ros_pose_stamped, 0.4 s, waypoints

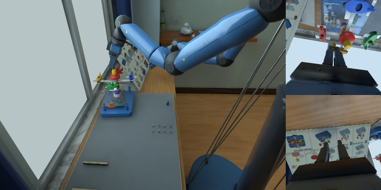R 647 -237 968, 68 33 -66, -44 90 0, 30. L 705 122 1113, 34 14 -93, -38 92 0, 11. Base. Camera 132 819 1502, 41 -73 -55, -88 -47 -4
right_pose: {position: {x: 0.6469, y: -0.2369, z: 0.9677}, orientation: {x: -0.208, y: 0.886, z: 0.094, w: 0.403}}
right_gripper: {position: 0.0296}
left_pose: {position: {x: 0.7046, y: 0.1219, z: 1.1128}, orientation: {x: -0.191, y: 0.963, z: 0.037, w: 0.183}}
left_gripper: {position: 0.0107}
base: {forward: 0.0000, left: 0.0000, turn_left: 0.000}

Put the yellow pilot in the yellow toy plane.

right_pose: {position: {x: 0.6476, y: -0.2364, z: 0.9677}, orientation: {x: -0.210, y: 0.888, z: 0.091, w: 0.399}}
left_pose: {position: {x: 0.7492, y: 0.1846, z: 1.1095}, orientation: {x: -0.192, y: 0.963, z: 0.038, w: 0.187}}
left_gripper: {position: 0.0000}
base: {forward: -0.0002, left: -0.0001, turn_left: -0.001}
